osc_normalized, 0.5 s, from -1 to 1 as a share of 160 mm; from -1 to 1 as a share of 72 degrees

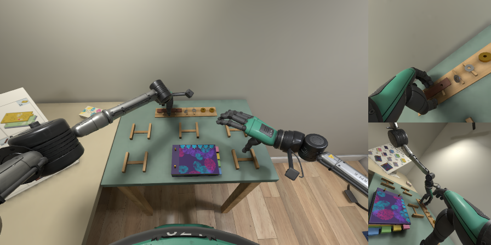R 411 -165 110, 34 54 -77, 40 66 64, 96, tips 15 -28 114, 21 121 114, 4 122 116, -12 122 112, -29 118 91. L 628 70 23, 0 1 -100, -100 -3 0, 35, tips 15 -22 124, 24 -72 126, 7 -72 125, -10 -40 66, -21 -39 60. Base. Head 0 48. Camera 98 0 565, 64 0 -77, 0 -100 0

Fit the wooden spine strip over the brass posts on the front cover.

[0.000, 0.000, 0.000, 0.000, 0.000, 0.000, -1.00, 0.000, 0.000, 0.000, 0.000, 0.000, 0.000, 0.000, 0.000, 0.000, 0.000, 0.000, 0.000, 0.000, 0.000, 0.000, 0.000, 0.000, 0.000, 0.000, 0.000, 0.000, 0.63, 0.000, -0.031, 0.000, 0.000, 0.058, 0.000, 0.000, 0.049, 0.000, 0.000, 0.000, 0.000, 0.000, 0.000, 0.000, 0.000, 0.000, 0.000, 0.000, 0.000]
